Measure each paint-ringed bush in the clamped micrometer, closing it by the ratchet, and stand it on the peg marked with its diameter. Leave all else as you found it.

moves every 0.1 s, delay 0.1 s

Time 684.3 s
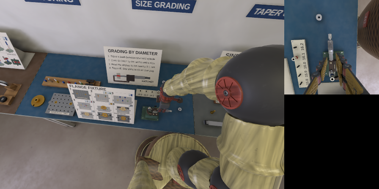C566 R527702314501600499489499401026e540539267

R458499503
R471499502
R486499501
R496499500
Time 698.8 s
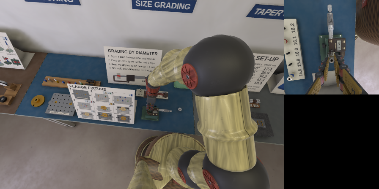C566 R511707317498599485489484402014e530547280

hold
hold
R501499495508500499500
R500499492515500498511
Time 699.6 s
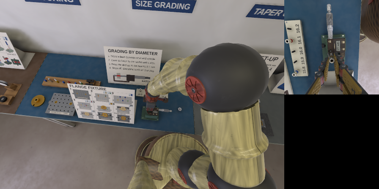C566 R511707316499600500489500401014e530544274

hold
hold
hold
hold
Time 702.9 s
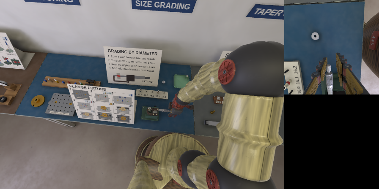C566 R549719309499600499489499401026e549549279

R501509496
R501509496
R501509497
R501509496
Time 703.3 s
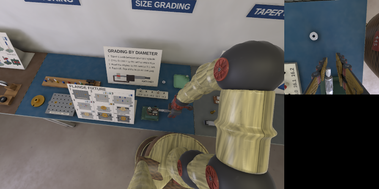C566 R549723309500600499489499401026e549552283

R501508497
R501506498
R503503502
R504500507
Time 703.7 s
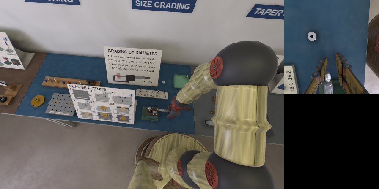C566 R549726309500600499489499401026e549555286

R505499511
R504498512
R502495508
R501491502
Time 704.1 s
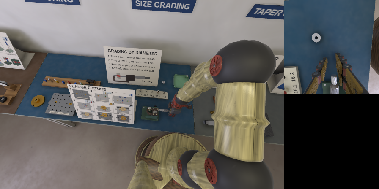C566 R551727313499600499489499401025e550556288

R500489500
R500488500
R500489500
R501488500
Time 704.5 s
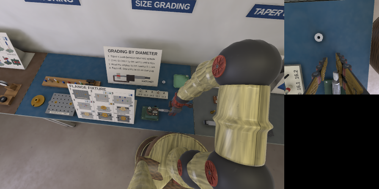C566 R551724314499600499489499401026e550554286

R501488500
R501489500
R501490500
R500491500
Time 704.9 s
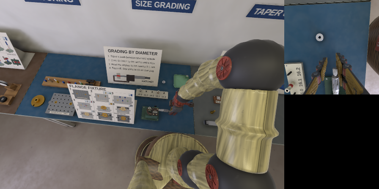C566 R551720314500600499490499401026e550551283

R500492500
R500493500
R501492500
R501491500
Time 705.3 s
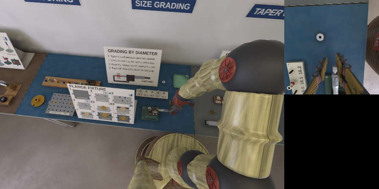C566 R551717314500600499489499401026e550549280

R500492500
R500493500
R500492500
R501492499
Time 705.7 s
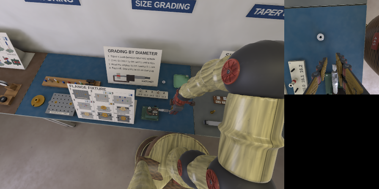C566 R551715314500600499490499401026e550547278

R501492499
R500493499
R499495495
R498498491
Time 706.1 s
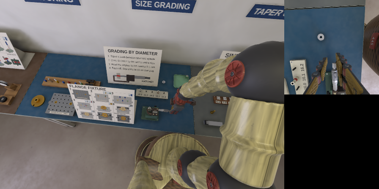C566 R551712313500600499489499401026e550546276

R497499487
R497499488
R498501492
R500504496
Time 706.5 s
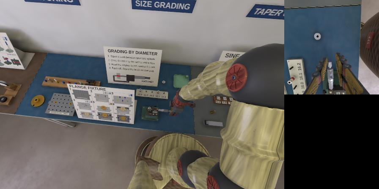C566 R549712310500600499489499401026e549545273

R500504496
hold
hold
hold
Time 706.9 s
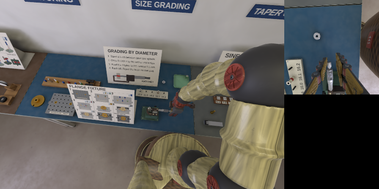C566 R549713309500600499489499401026e549545274

R500501496
R500503496
R500505496
R500505496
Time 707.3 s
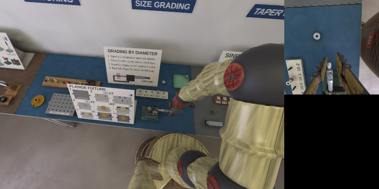C566 R549714310500600500489500401026e549546275

R500505496
R500504496
R500503496
hold
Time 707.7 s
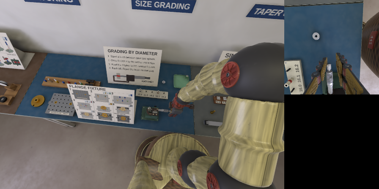C566 R549716309500600500489499401026e549547277

hold
hold
R502499501
R504499505
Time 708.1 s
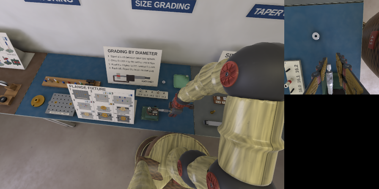C566 R549716309500600499489499401026e549548277

R505499509
R504499510
R503502507
R501506502
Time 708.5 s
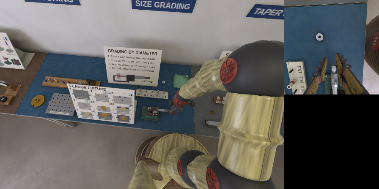C566 R550717313499600499489499401025e550548279

R501508500
R501508500
R501508500
R501507500
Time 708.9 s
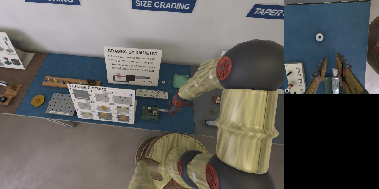C566 R551721314499600499489499401026e550551283

R499504496
R498500491
R497499486
R497498486
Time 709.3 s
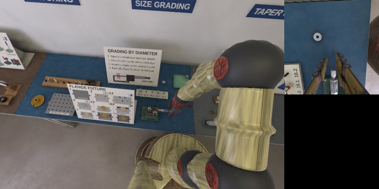C566 R550722311499600499489499401025e550552284

R498496491
R500493496
R500491496
R500490496
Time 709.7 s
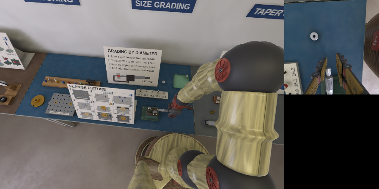C566 R549721309499600499489499401026e549551281

R500489497
R500489497
R500489496
R500490497
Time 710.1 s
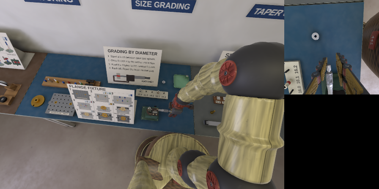C566 R549717309500600499489499401026e549548278

R500490496
R500489496
R500489496
R500489497
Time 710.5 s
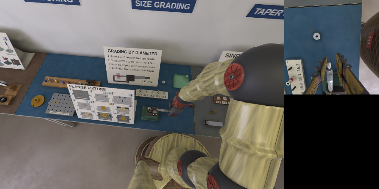C566 R549713309500600500489500401026e549546274

R500488499
R500488501
R500491501
hold
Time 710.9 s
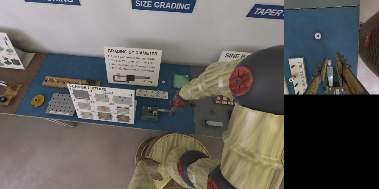C566 R549709310500600499489499401025e549543271

hold
R501499500
hold
hold
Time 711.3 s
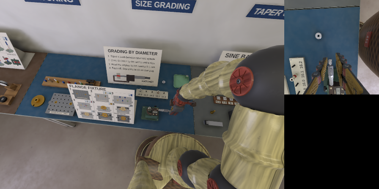C566 R549709311500600499489499401025e549543271

R500489499
R495480501
R479480503
R461487504
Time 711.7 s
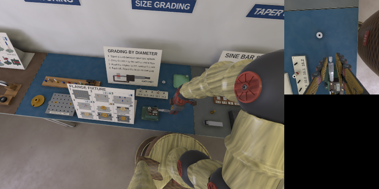C566 R547704311500600499489499401025e548541267

R448494506
R444498507
R444500506
R447500504
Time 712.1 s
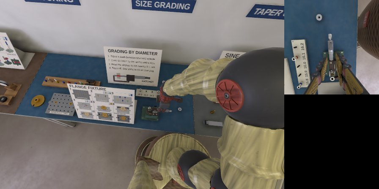C566 R527702314501600499489499401025e540540267

R458499503
R471499502
R485499500
hold
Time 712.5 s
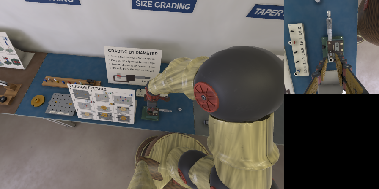C566 R511702315501600499489499401025e533541269

hold
hold
R500505500
R500511500500500501474
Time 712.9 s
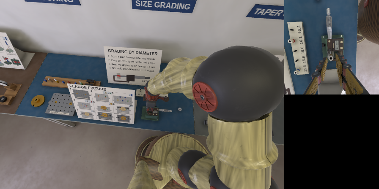C566 R511702315500600499489499401025e532541269

R501513500
R501508500
R501503499
hold
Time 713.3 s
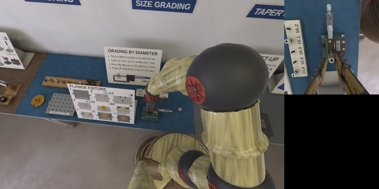C566 R511707316499600499489499401024e530544273

hold
hold
hold
hold
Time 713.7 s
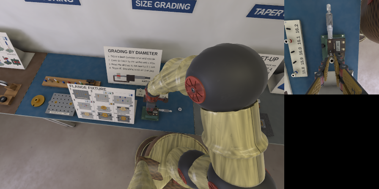C566 R511707316499600499489499401014e530544273

R500493499
R501486499
R501479500
R504476503
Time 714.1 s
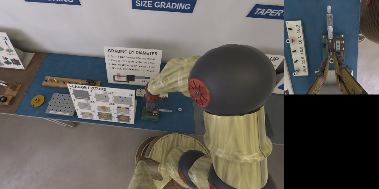C566 R511704316499600499489499401014e531543271

R515483517
R526492533
R533502542
R534508544
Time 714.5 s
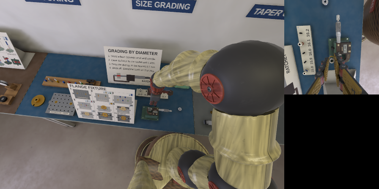C566 R518699326498600498489498401014e535541272

R533514542
R532518540
R531522538
R529523536
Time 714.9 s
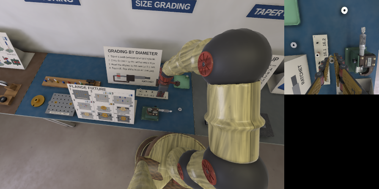C566 R530706343498600498489498401014e540547285

R523520528
R516514519
R508507509
hold
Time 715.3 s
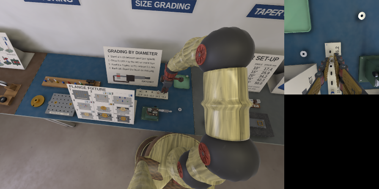C566 R538714353499600498489498401014e543556296

R500498499501500499500
hold
hold
hold
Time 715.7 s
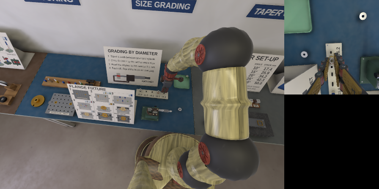C566 R539714354500600499489499401014e543556297

hold
R502499499
R504500498
R505502498
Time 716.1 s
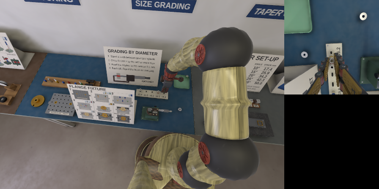C566 R539714354500600499489499401014e543556297

R505502498
R504503499
R503504499
R502504498
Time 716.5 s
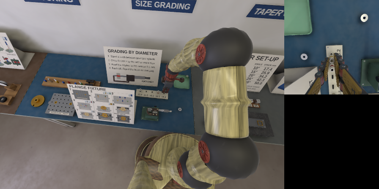C566 R541716354500600499489499401014e544557298

R501504498
R501504499
R501504499
R501504499
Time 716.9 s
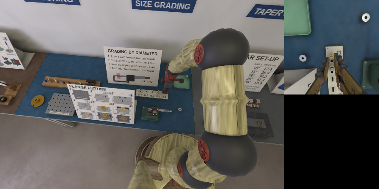C566 R541718354500600499489499401014e544559300

R501504499
R500504499
R500504498
R500504498
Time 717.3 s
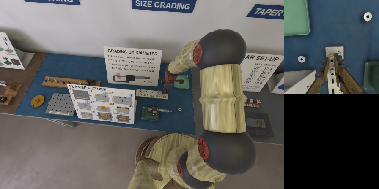C566 R541721354500600499489499401014e544560301

R501504499
R501502499
R501498499
hold
